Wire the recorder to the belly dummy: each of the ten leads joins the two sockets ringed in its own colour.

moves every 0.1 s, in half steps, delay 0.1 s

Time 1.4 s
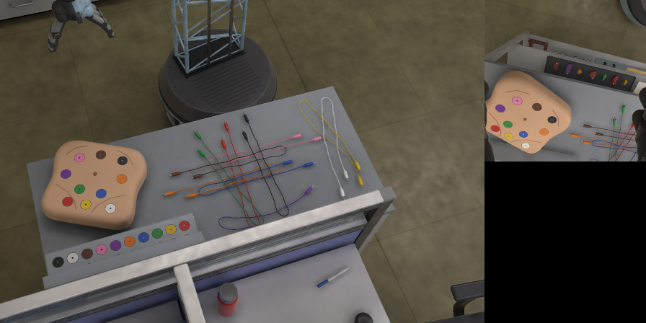C561 R392854552500600500587500550152t500408676i530590678m500590678r470590678e420697622

hold
Ri500503499r500503499
Ri500513494r500513494
Ri500520490r500520490
Ri500528483r500528483
Ri500522485r500522485
Ri500512491r500512491
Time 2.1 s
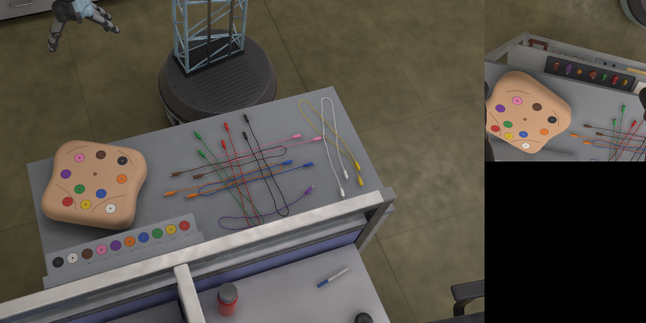C561 R392854552500600500587500550152t500407676i530618663m500590678r470618663e420697622

Ri500506495r500506495
Ri500503497r500503497
hold
R508496493500498500500t500504500i500502498m500497500r500502498
R518490487500496500500t500507500m500493500
R538480470500492500500t500510500m500490500
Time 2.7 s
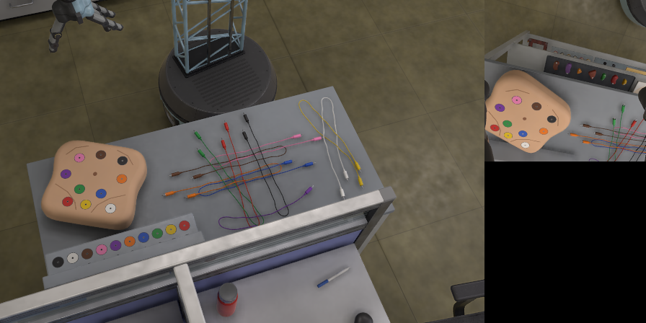C561 R394853551500600500586500551152t500411676i530621660m500586679r470621660e421696621

R556472454500486500500t500510500m500490500
R576462437502482499500t500510499m500490499
R589456429502478499500t500508499m500490499
R595450421502476499500t500507499m500490499
R600450419502476499500t500506500m500489500
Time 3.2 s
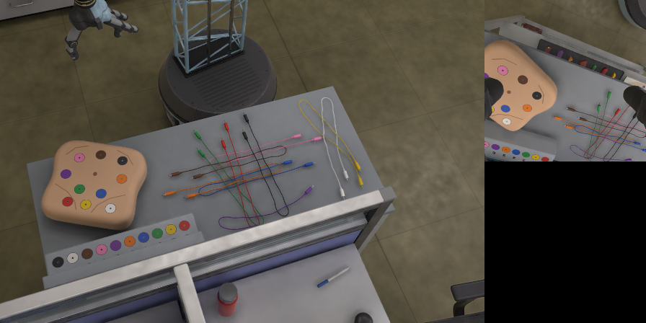C561 R413843535501600501577499564122t500425676i530622660m500570678r470622660e430691614

R598450418502476499500t500507500m500489500
R597450419502476499500t500508500m500489500
R595450421499476498500t500508500m500489500
R598450421499478498500t500509500m500488500
R598450421502478499500t500509500m500488498
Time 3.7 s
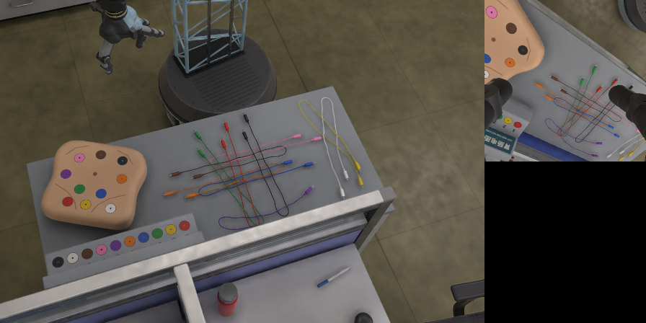C561 R437831515501600501562498579095t500435676i530622660m500553678r470622660e442689604

R600450419502476499500t500509500m500488493
R591456424502478499500t500509500m500489488
R579460435500480500500t500509500m500489485
R560468451500484500500t500509500m500490489
R542476463499490498500t500510496m500490494
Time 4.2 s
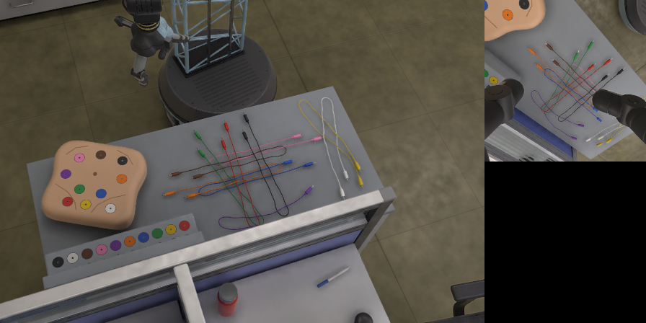C561 R458820499501600503547497588066t500446676i530622660m500535664r470622660e451690596

R523488480499494498500t500511490m500490498
R509496492t500511486m500490500
R500500500500500500500t500510485m500495500
Rt500510490m500495500
Rt500508495m500495500
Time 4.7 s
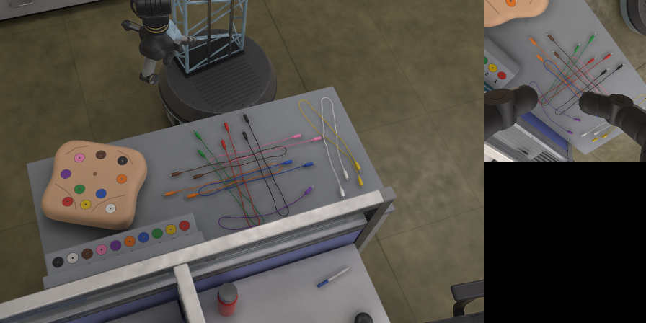C561 R462818495501600503544497590035t500464659i530622660m500523660r470622660e455691593

R501500502t500507499m500496500
R503500500t500506501
Rt500506501 B500500498
R504500499t500506500 B500500497
Rt500505500 B500500496
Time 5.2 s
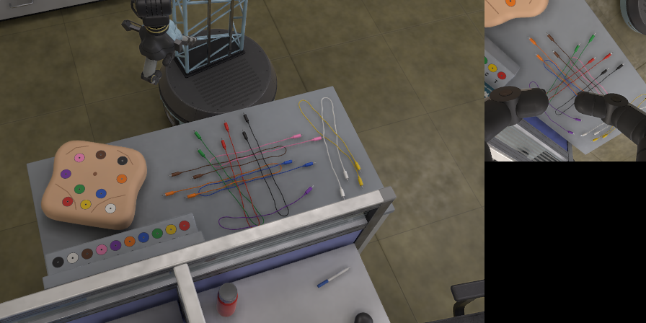C561 R462818495501600503544497590022t500473658i530622660m500519660r470622660e454691593

R506500498500498500500t500505500 B499500496
R509498498t500500499m500498499 B499500494
R513498497500498500500t500503498i500501499m500493497r500501499 B499500493
R513500497500498500500t500502500i500503497m500500499r500503497 B500500493
R519502494t500503499i500502498m500498499r500502498 B500500492
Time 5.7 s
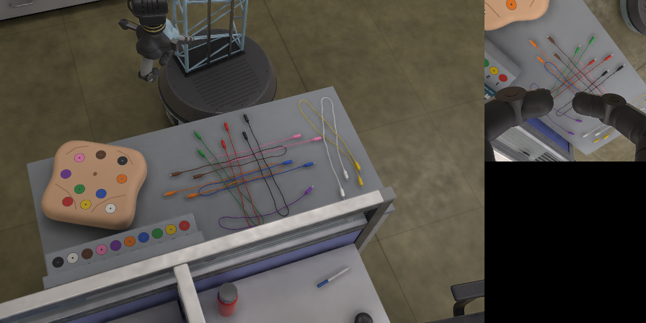C561 R460818496502600503545497589014t500478657i530621660m500515658r470621660e453691594

R522500495500498500500t500502501i500505496m500504502r500505496 B499500491
R524498495500496500500 B499500490
R524498495500496500500i500503497r500503497 B499500490
R526500493500496500500 B499500488
R529502491500496500500 B499500487
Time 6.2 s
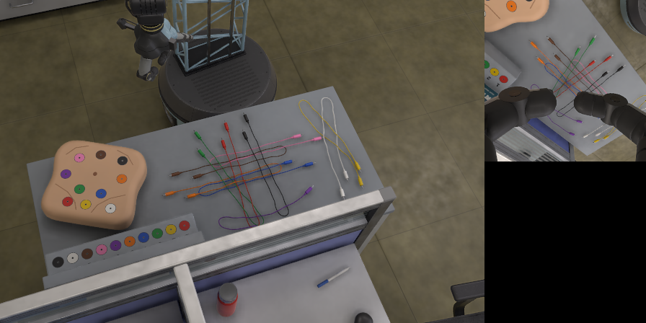C561 R459818496501600503545497589016t500479658i530625657m500518660r470625657e452691594

R532500491500496500500 B499500487
R535498491500496500500e508504491 B499500486
R539498490500494500500 B498500485
R538500489 B498500484
R541500489499494498500 B498500484
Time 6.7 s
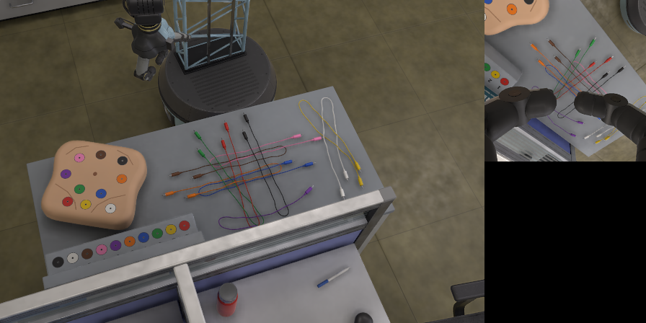C561 R457818496501600503546496589016t500480658i530625657m500519660r470625657e449692595

R545500488500494500500 B499500483
R546498486500492500500 B499500482
R548500485500494500500 B499500481
R548500485500494500500 B498500481
R552500487500494500500 B498500480
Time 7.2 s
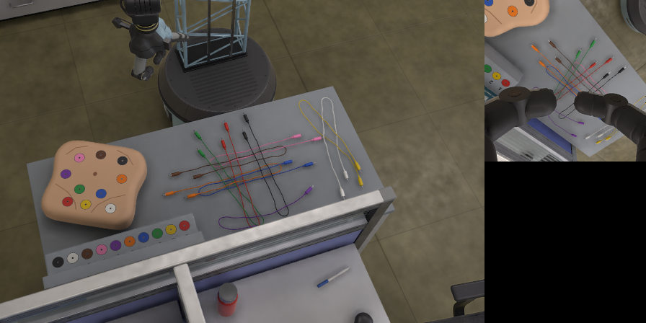C561 R456818497502600503547496588016t500480658i530625657m500519660r470625657e448692595

R555498484500492500500 B498500480
R555498484500492500500 B498500479
R557500483500492500500 B498500478
R559500483499492498500 B498500477
R559500483499492498500 B498500477
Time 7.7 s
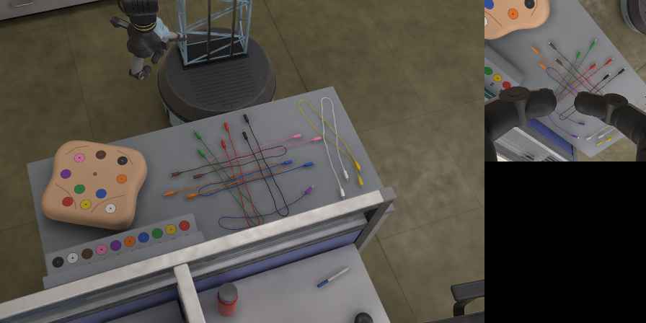C561 R454818497502600503547496588016t500480658i530625657m500519660r470625657e446693596

R564500482500492500500 B498500477
R567500482500490500500 B498500476
R568498481500490500500 B498500476
R565500481500490500500 B498500476
R567500479500490500500 B498500475
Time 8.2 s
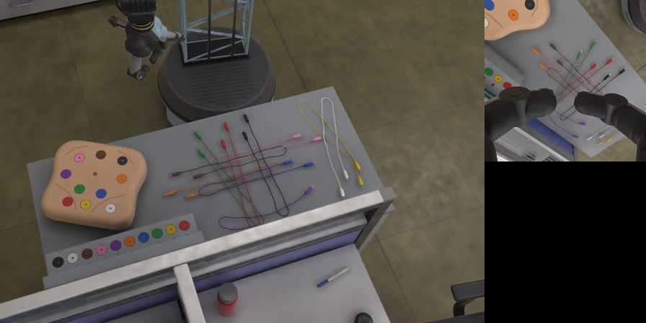C561 R453818497502600503548496588016t500480658i530625657m500519660r470625657e444693596

R568500481500490500500 B498500474
R570500480500490500500 B498500474
R570500480500490500500 B497500474
R572500480500490500500e526508478 B497500474
R574500478500490500500 B498500474
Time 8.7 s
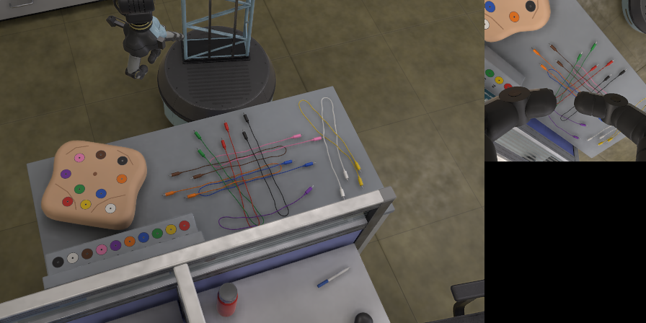C561 R452818497501600503548496588016t500480658i530625657m500519660r470625657e442694597

R574500478500490500500 B498500474
R574500476500490500500 B498500473
R574498478499490498500 B497500473
R574498478499490498500 B498500473
R574500478500490500500 B497500473
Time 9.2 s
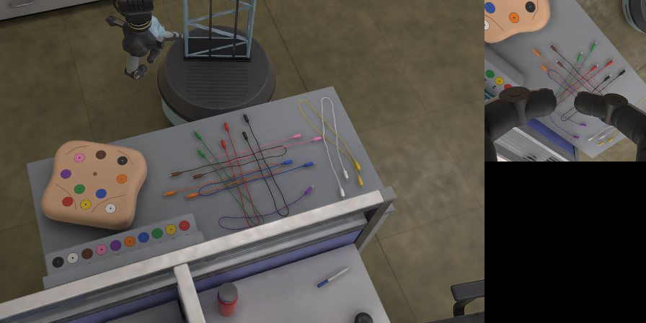C561 R451818498502600503548496587016t500480658i530625657m500519660r470625657e440696598

R575500477500490500500 B498500472
R577500476500490500500 B497500473
R574498478500490500500 B498500473
R575500477500488500500 B497500473
R575500477500490500500 B498500473
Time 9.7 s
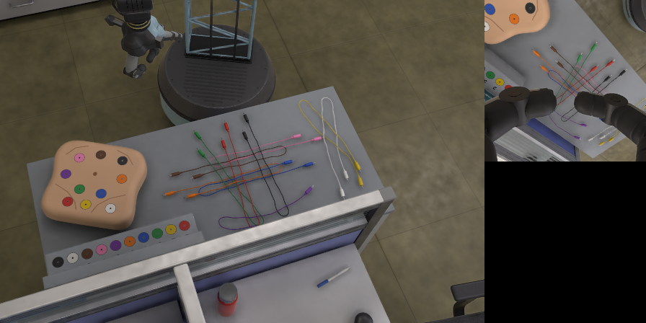C561 R451818498502600503549496587016t500480658i530625657m500519660r470625657e439697598

R577500476500490500500 B498500473
R578500477500490500500e527508476 B498500473
R575500477499488498500 B497500473
R574500478499490498500 B497500474
R574498478500490500500 B498500474
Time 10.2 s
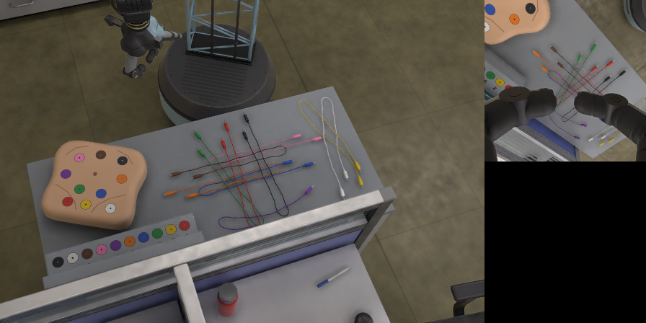C561 R450818498502600503549496587016t500480658i530625657m500519660r470625657e436698599

R575500477500490500500 B498500475
R574500476500490500500 B498500475
R571500478500490500500 B498500475
R570498480500490500500 B498500475
R570500480500490500500 B498500476
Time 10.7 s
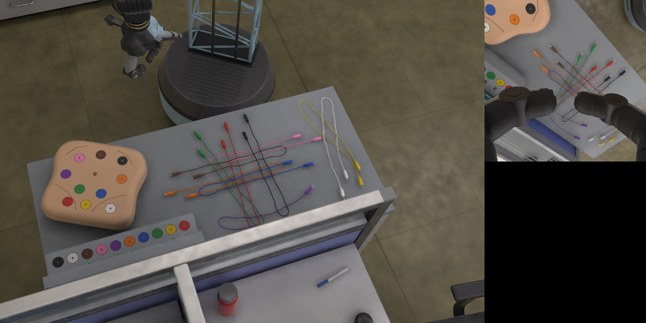C561 R451818498502600503549496587016t500480658i530625657m500519660r470625657e436699599

R570500480500490500500 B498500477
R570500480499490498500 B498500477
R567500479499490498500 B498500477
R564500482500490500500 B498500477
R564500482500492500500 B498500478
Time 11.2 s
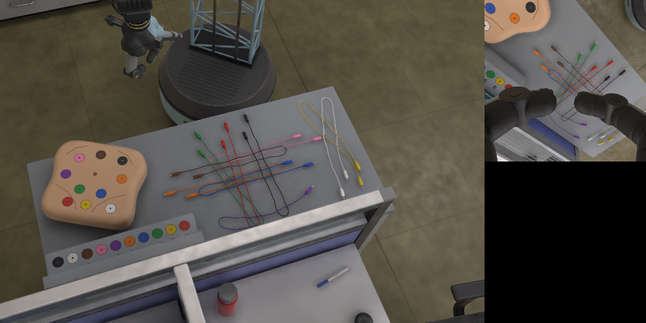C561 R451818498502600503548496587016t500480658i530625657m500519660r470625657e436701600

R562500480500492500500 B498500479
R562498480500492500500e524510479 B498500480
R561498482500492500500 B498500480
R558500482498492501500 B498500481
R555500484498492501500 B498500482
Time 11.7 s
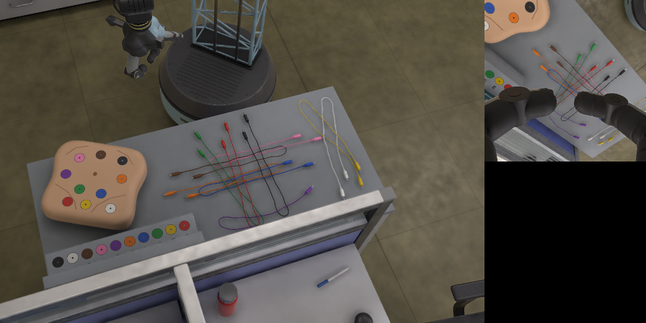C561 R452818498502600503548496587016t500480658i530625657m500519660r470625657e435702600

R555500484500492500500 B498500482
R554500486500492500500 B499500483
R548500485499492498500 B499500483
R548500485499494498500 B499500485
R546498486500494500500 B498500485
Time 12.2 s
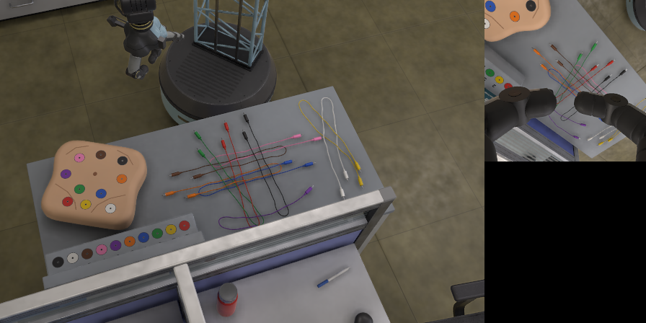C561 R452818497502600503548497588016t500480658i530625657m500519660r470625657e435703601

R548498488500494500500 B499500486
R542500487500494500500 B499500487
R539500487500494500500 B499500488
R536500490500494500500 B499500489
R536500493500496500500 B499500489
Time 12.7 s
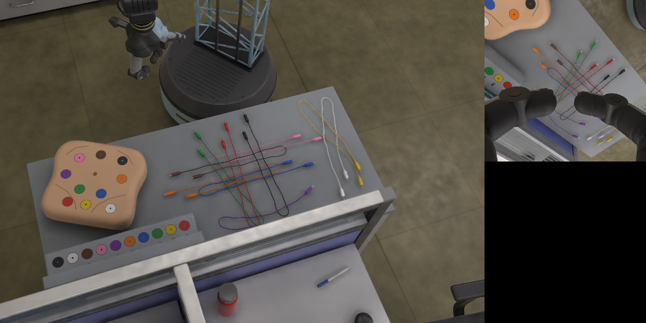C561 R454818497501600503547497588016t500480658i530625657m500519660r470625657e436704600

R535500491500496500500 B499500490
R529500491500496500500 B499500491
R528500492500496500500 B499500492
R526500493500496500500 B499500493
R524500495 B499500494
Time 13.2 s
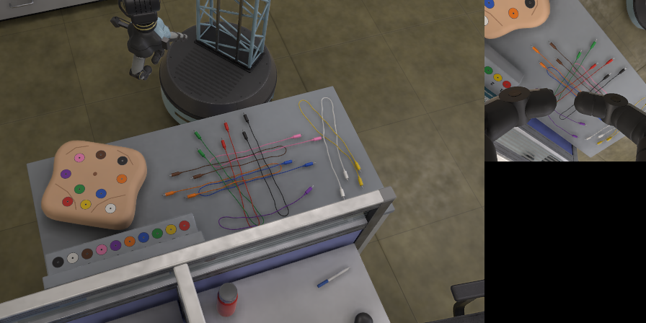C561 R455818497501600503547497588016t500480658i530625657m500519660r470625657e436704600

R522500495500498500500 B500500495
R517500496500496500500 B500500496
R515500495 B500500497
R513500497e499506498 B500500497
R511498498
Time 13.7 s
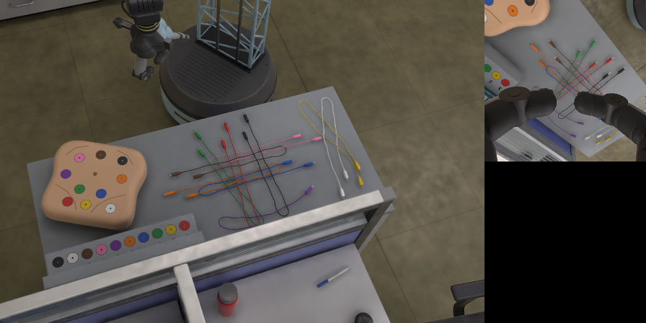C561 R457818496501600503546497589016t500480658i530625657m500519660r470625657e437705600

R516500497500498500500
R529498494499496498500
R537498494500494500500
R526498499 B502500500
R510500502
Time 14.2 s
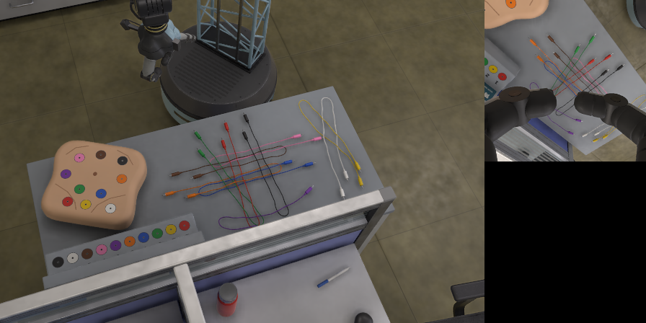C561 R463818495501600503544497590016t500480658i530625657m500519660r470625657e439705598

R501500504 B503500499
R504500507 B504500499
R508498509 B505500499
R508500506 B505500500
R508502509 B506500499
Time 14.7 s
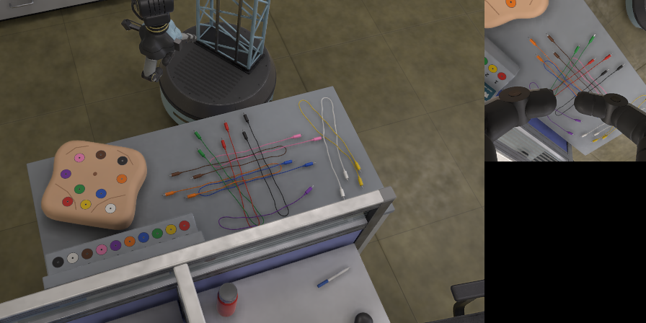C561 R462818495501600503544497590016t500480658i530625657m500519660r470625657e438704597

R510500512 B507500499
R509500513 B507500498
R510498512 B507500498
R512498514 B508500498
R513498515 B509500498
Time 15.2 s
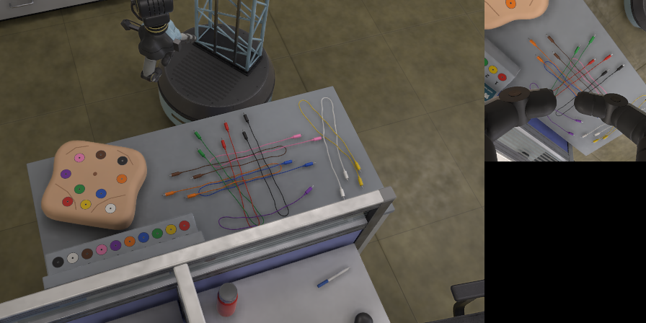C561 R462818496501600503544497590016t500480658i530625657m500519660r470625657e435701596

R515500514 B510500498
R516502515 B510500498
R517500517500498500500 B511500498
R518498518 B511500498
R518498518 B512500497
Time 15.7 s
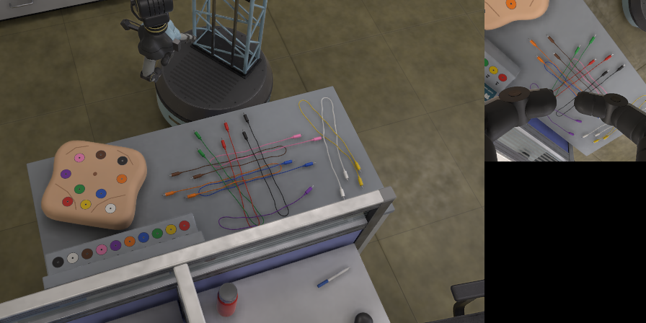C561 R462818496501600503544497590016t500480658i530625657m500519660r470625657e432698593

R520500520 B512500497
R520500520502498499500 B513500497
R521500521 B513500497
R524500522 B514500497
R524500522 B514500497
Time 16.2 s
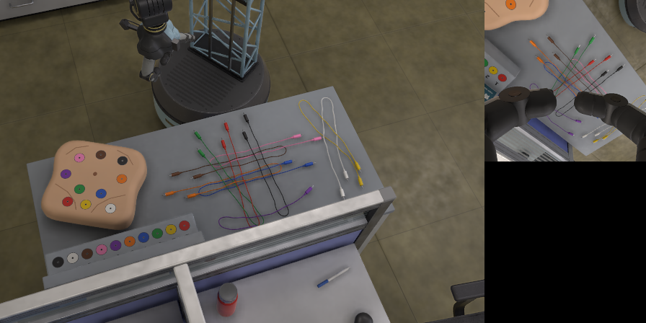C561 R461818496501600503545497589016t500480658i530625657m500519660r470625657e428694591

R525498523 B515500497
R525500523500498500500 B515500497
R527500525 B516500497
R527500525 B516500497
R525498526 B516500496
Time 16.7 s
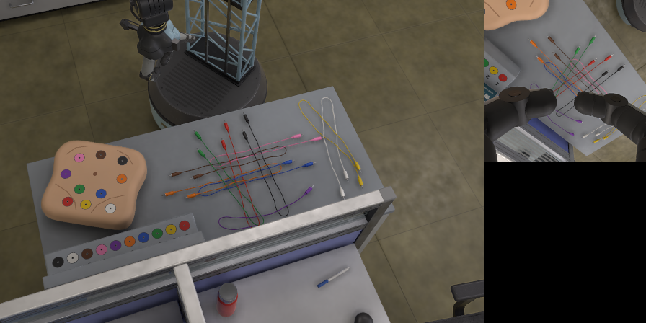C561 R461818496501600503545497589016t500480658i530625657m500519660r470625657e424690587

R526500527502498499500 B516500496
R528500526 B517500496
R529500525 B518500497
R529500525500498500500e502488509 B518500496
R529500528 B518500496
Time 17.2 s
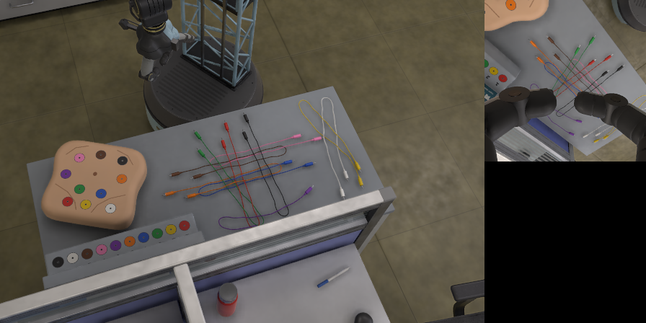C561 R461818496501600503545497589016t500480658i530625657m500519660r470625657e421687583

R529500530 B518500496
R530498529 B518500496
R531498526500498500500 B518500496
R532500528 B518500496
R530500529 B519500496
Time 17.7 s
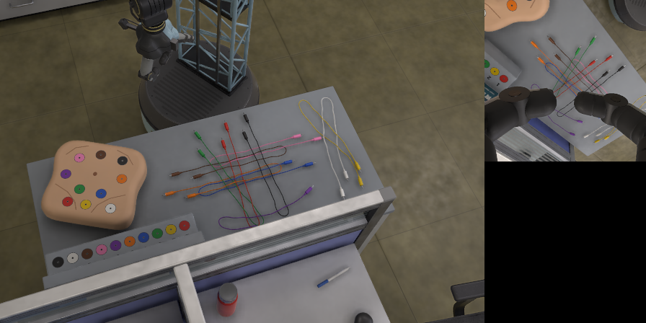C561 R460818496501600503545497589016t500480658i530625657m500519660r470625657e415682578

R530500529502498499500 B519500496
R532498528 B519500496
R533500529 B519500496
R533500529 B519500496
R530500529500498500500 B519500496
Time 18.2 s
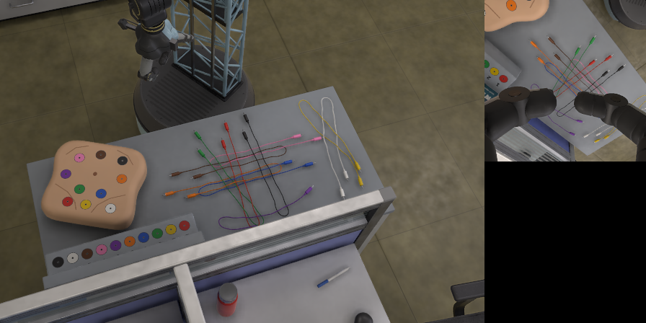C561 R460818496501600503545497589016t500480658i530625657m500519660r470625657e411678572

R530500529 B518500496
R532498528 B519500496
R533500529502498499500 B519500496
R532498528 B519500496
R530500529500498500500 B518500496
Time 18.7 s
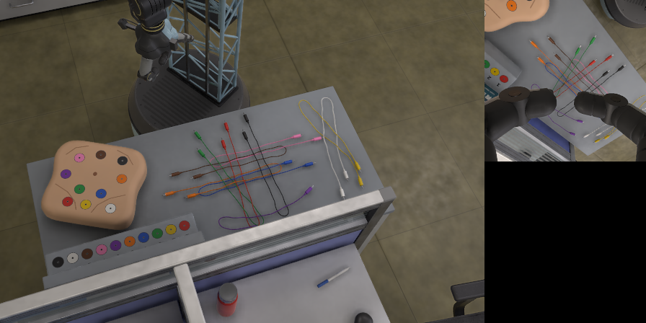C561 R460818496502600503545496589016t500480658i530625657m500519660r470625657e408675566

R530498529 B518500496
R532500531 B518500496
R531500526502498499500 B518500496
R529500525 B518500496
R529500525 B518500496
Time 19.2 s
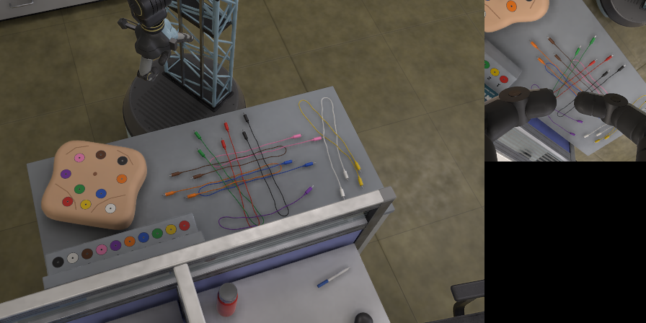C561 R460818495502600503545497589016t500480658i530625657m500519660r470625657e405671561

R529500528500498500500 B517500496
R529500528 B517500496
R528500526 B517500497
R529500525 B517500497
R528500523500498500500 B516500497
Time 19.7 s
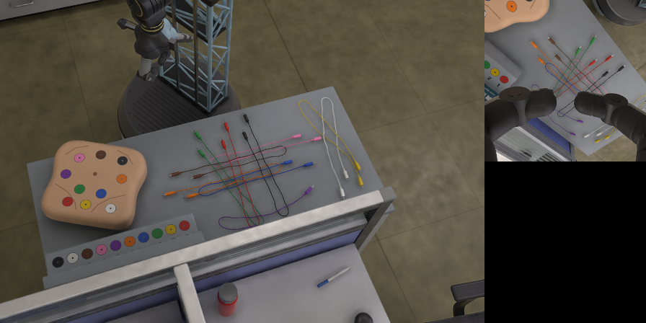C561 R460818495501600503546497589016t500480658i530625657m500519660r470625657e403668556

R527500525 B515500496
R524498524 B515500497
R525498523e506496500 B515500497
R524500522502498499500e507498499 B514500497
R523502520e510496499 B514500497
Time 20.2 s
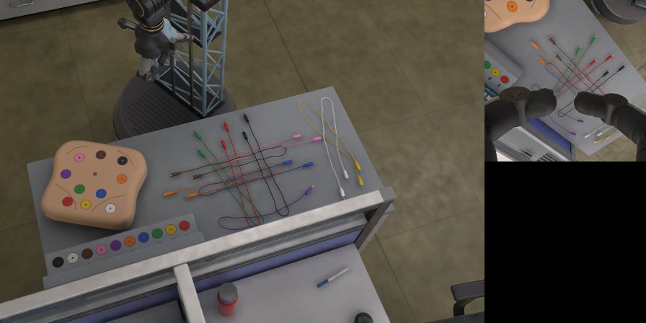C561 R459818496502600503546497589016t500480658i530625657m500519660r470625657e400666551

R524498522500498500500e513494500 B513500497
R524498522e513494500 B513500497
R521500519 B512500497
R520500517 B512500497
R520500517 B512500498
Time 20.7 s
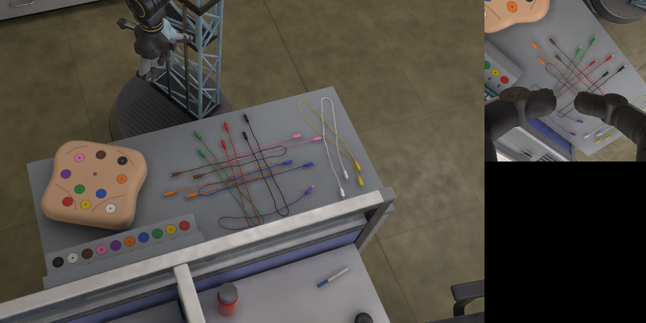C561 R459818495501600503546497589016t500480658i530625657m500519660r470625657e399665546

R520500517500498500500 B511500498
R519500516 B510500498
R517498514 B509500498
R516498515 B509500498
R515500514 B509500498
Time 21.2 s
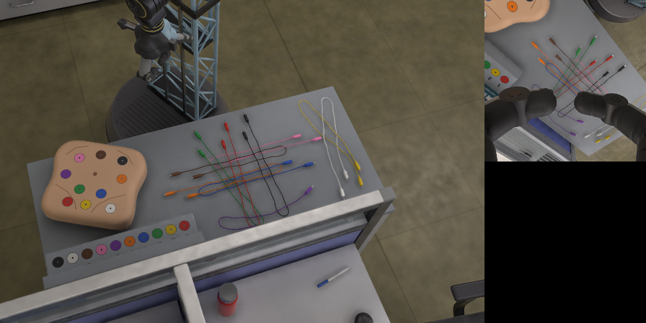C561 R460818495501600503546497589016t500480658i530625657m500519660r470625657e398663543

R513500512 B508500498
R512500511502498499500 B507500499
R512500511 B506500499
R511500509 B506500499
R509500508 B505500499
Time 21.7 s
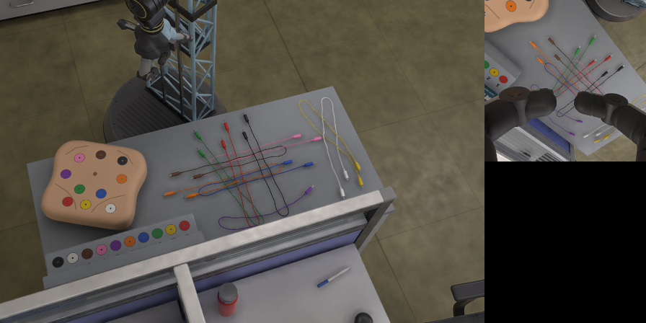C561 R460818496502600503545496589016t500480658i530625657m500519660r470625657e397663541

R508500506 B505500499
R507500508 B504500499
R505500506 B503500499
R504500505 B502500500
R505498503 B502500500
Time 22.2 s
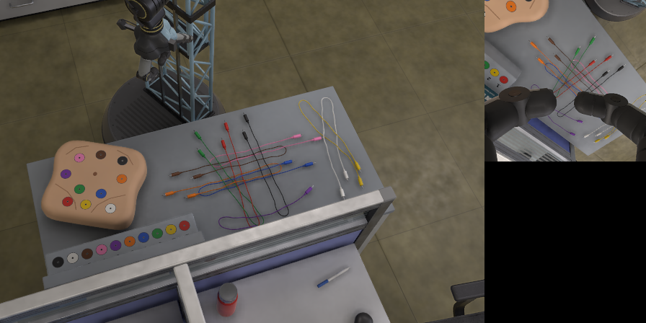C561 R460818495502600503546496589016t500480658i530625657m500519660r470625657e397662539

hold
R501500502500498500500
hold
hold
hold
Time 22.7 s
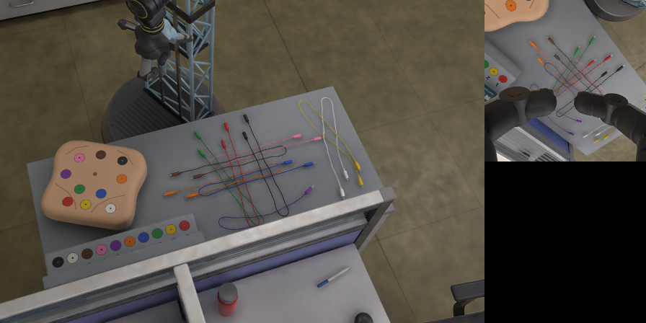C561 R460818495502600503545496589016t500480658i530625657m500519660r470625657e397662539

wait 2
R500506500
R500512500e500514500
R500520500e500522503
R500526500e498528504
R498532501e500532500
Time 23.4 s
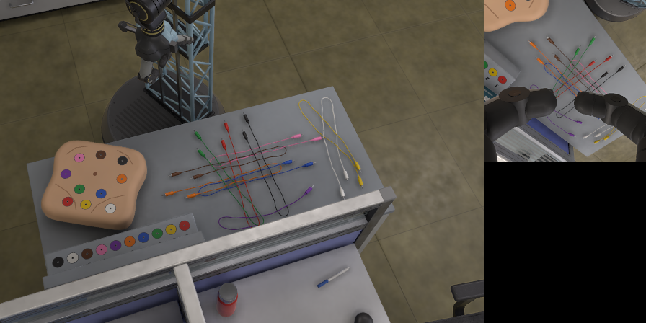C561 R460821495502600503545496589016t500480658i530625657m500519660r470625657e397665539

R498540501e500538500
R500546500e502544499
R501552502e502548496
R501554502e502550493
R500550500e502548496
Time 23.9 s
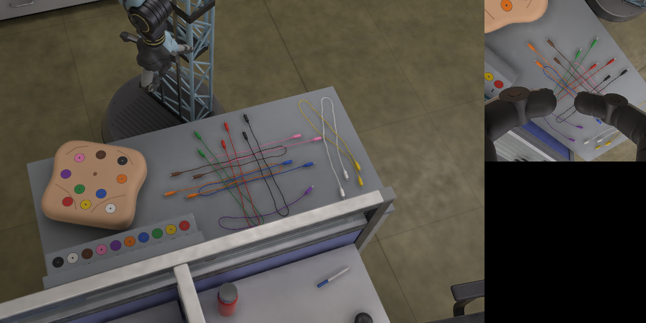C561 R460831495502600503545496589016t500480658i530625657m500519660r470625657e397675538

R500544500e500544500
R498540501e500542503
R498540501e500542503
R500542500e500544500
R500546500e500544497
